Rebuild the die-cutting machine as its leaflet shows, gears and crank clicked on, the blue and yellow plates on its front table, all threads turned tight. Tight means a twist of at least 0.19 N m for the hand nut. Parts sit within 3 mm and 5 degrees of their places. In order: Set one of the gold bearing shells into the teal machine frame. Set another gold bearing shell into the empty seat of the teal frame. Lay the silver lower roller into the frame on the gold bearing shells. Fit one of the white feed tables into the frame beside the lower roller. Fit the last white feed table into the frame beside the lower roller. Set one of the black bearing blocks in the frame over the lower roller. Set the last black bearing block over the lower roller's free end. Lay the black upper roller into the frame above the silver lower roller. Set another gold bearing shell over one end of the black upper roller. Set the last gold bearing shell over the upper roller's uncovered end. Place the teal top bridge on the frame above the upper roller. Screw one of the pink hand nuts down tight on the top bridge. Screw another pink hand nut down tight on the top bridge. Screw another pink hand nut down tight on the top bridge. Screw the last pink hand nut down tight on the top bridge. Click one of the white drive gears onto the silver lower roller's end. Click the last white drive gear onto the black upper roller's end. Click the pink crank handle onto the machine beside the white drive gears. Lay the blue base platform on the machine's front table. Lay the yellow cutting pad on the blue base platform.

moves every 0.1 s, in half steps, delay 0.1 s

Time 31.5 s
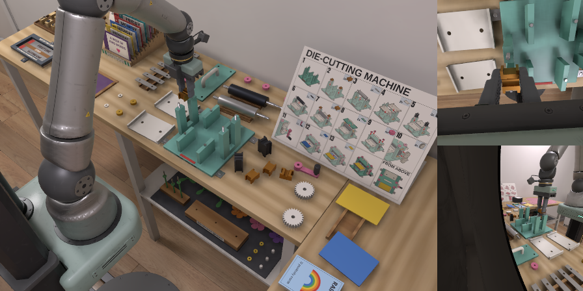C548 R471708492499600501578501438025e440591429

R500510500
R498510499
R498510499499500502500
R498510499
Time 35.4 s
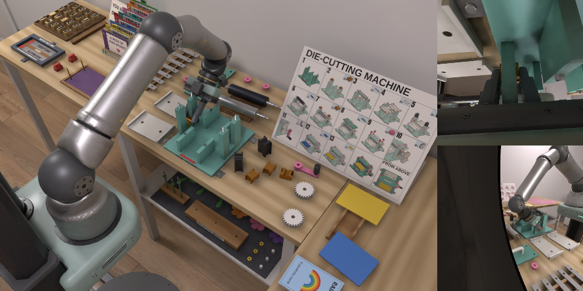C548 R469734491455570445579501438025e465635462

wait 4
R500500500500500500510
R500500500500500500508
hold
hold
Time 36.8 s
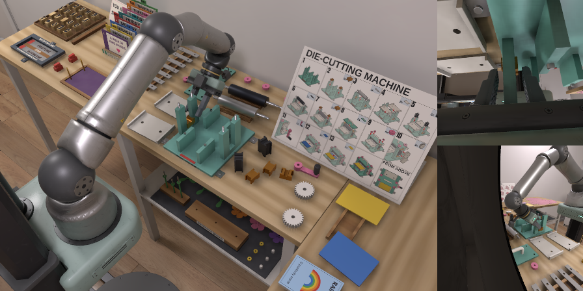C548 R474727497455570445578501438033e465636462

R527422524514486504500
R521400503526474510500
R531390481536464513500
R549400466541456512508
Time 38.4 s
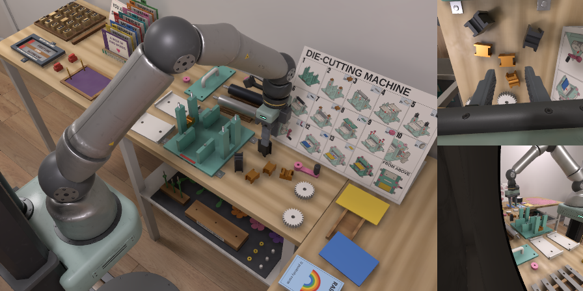C548 R534722448496600495548507587041e482608405

R546568453512468493500
R525552474504488495500
R509528491501496498500
R502508496
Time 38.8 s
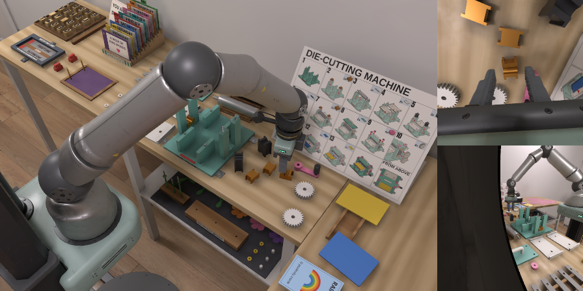C548 R541733441500600500534500594041e488614399

hold
hold
R499522502
R499542502
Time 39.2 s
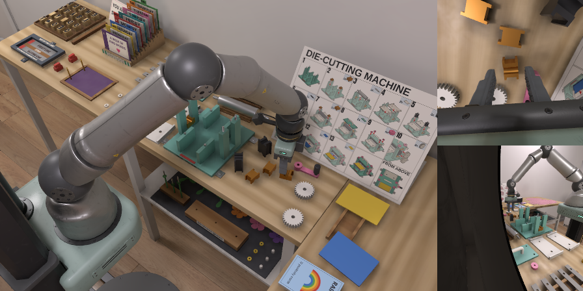C548 R541735441500600500534500594041e489615399

R501544503
R500534500
R500520500
hold
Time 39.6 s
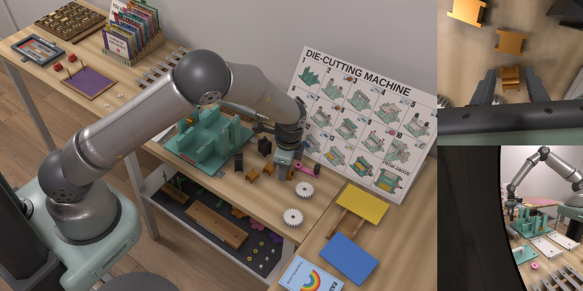C548 R541743441500600500535500594041e492619401

hold
R500500500500500500475
hold
hold
hold
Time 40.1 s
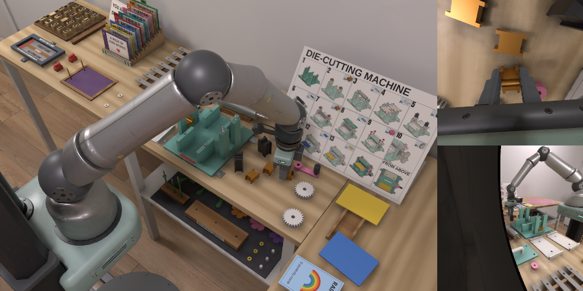C548 R541743441500600500535500594025e492619401

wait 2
R500474500500502500500
R496448503500510500500
R482438509501532498500
R468442520500556500500
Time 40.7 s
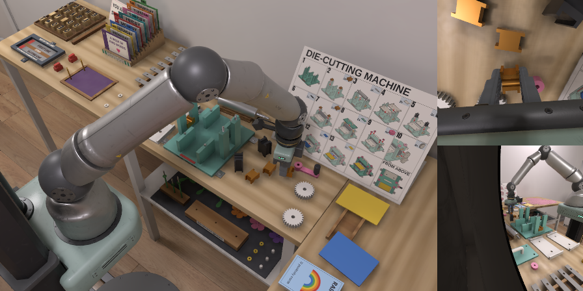C548 R540736441500600500541500591025e487613401

R460444528498568499500
R455446530500570500500
R453448529500572500500
R453450529499572502500
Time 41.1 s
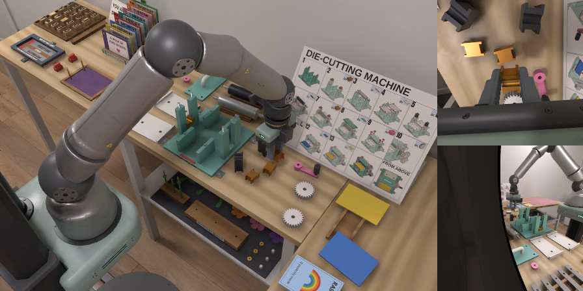C548 R531723447501600500581499559025e475603408

R454452532499572502500
R452454531500572500500
R452456532500572500500
R450456532500572500500
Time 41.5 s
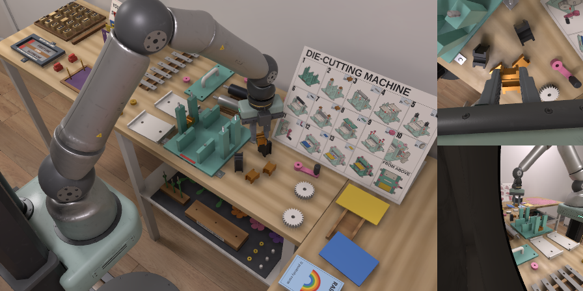C548 R520713454500600500600500507025e463595413

R447458533500572500500
R444464534499572502500
R448478535501566503500
R452498532502554501500
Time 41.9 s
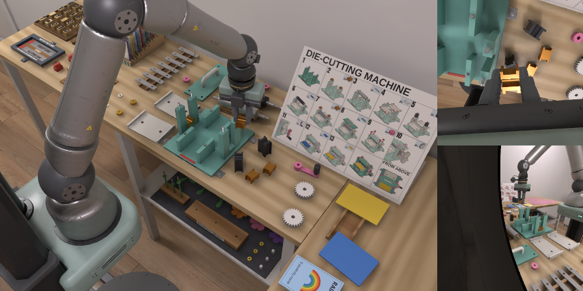C548 R508704462500600500589500454025e452591416

R471524519500532500500
R490540506
R500530500
hold
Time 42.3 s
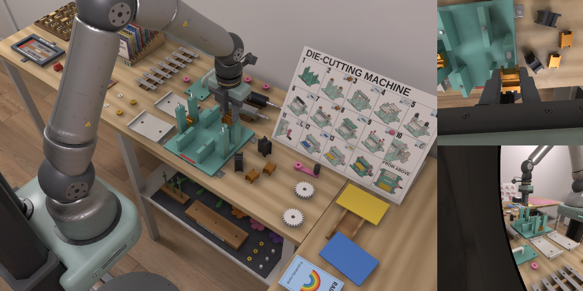C548 R503710465499600500578500437025e453592420

hold
hold
R501500498
R502504501
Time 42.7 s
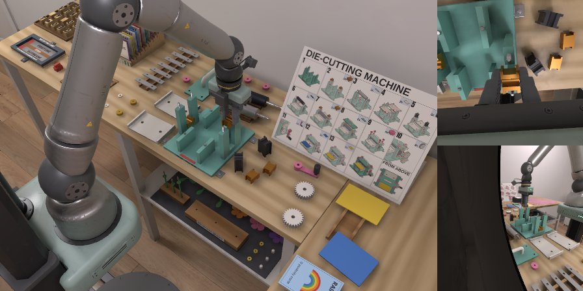C548 R503710465500600500578500437025e453592420

R504508502502500501500
R504510502
R502510501
R502510501
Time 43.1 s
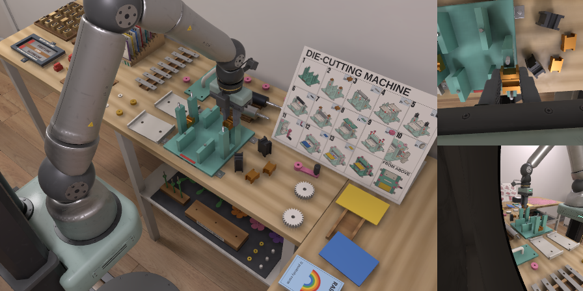C548 R504712465499600501578501437025e454593420

R500510500
R500510500e508504497
hold
hold
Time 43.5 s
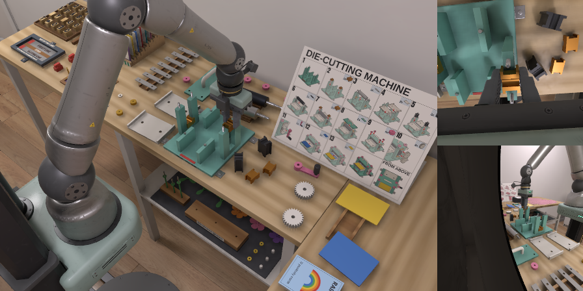C548 R504714465499600501578501437025e456594420

hold
R500514500497498501508
R500530500494498504500
R500528500487500509500
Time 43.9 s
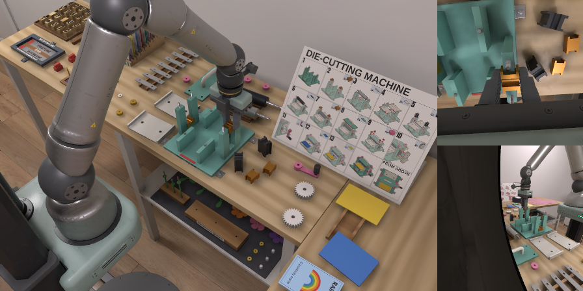C548 R504718465498600498578501438025e458595422

R500516500482500514500
R500512500482498516500
R500512500482498516500
R500512500482500514500
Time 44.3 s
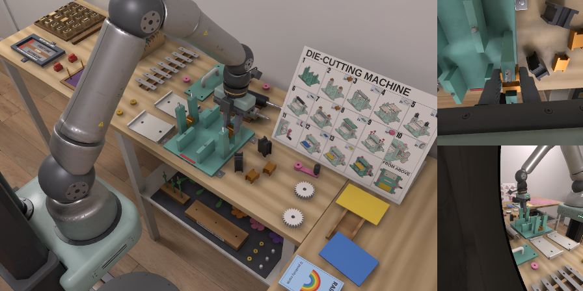C548 R503721465486598484579501438025e463602429

R500512500481500513500
R500512500480500515500
R500512500482498516500
R500512500482498516500
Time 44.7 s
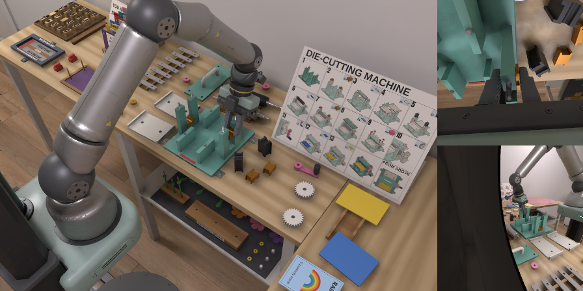C548 R503723465475592470578501438025e469609435

R498512499482500516500
R498512499482500516500
R499512497482498516500
R501512498480498515500
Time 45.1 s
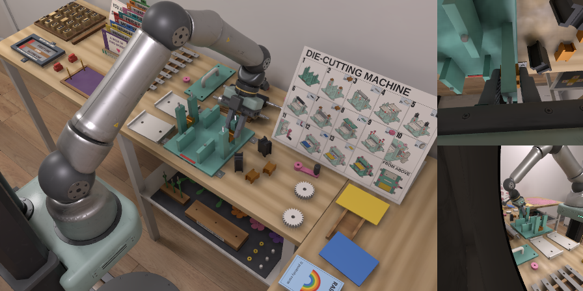C548 R503726465465583457579501438025e474619441

R501512498480500515500
R500518500482500514500
R498524499485500513500
R500534500489498508500
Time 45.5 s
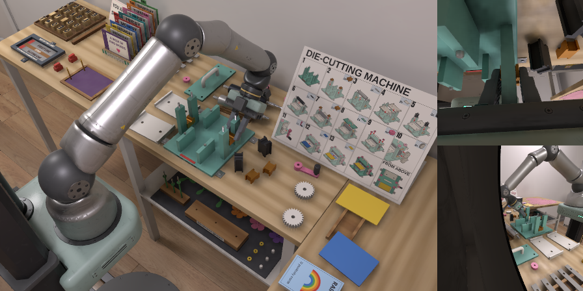C548 R503729465456572447578501438025e478630447

R501540498
R500528500500500500500
hold
hold
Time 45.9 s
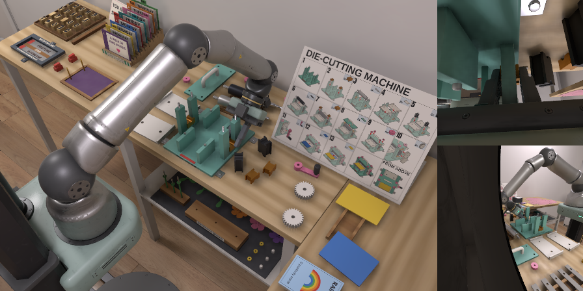C548 R503735465456571445578501438025e480635449

R500500500500500500510
R500500500500500500508
hold
hold
